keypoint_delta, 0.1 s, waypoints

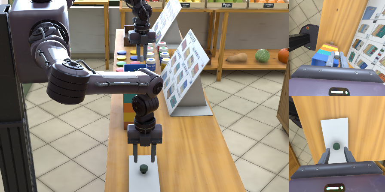R 13 771 1058, 0 100 0, 100 0 4, 46. L -1 617 1587, 1 100 1, 97 -1 25, 17. Base. Camera 840, 1 45 89, 100 -2 0

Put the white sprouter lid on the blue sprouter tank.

R500500501500501498500501499 L477482449492501492507500506 B500501500
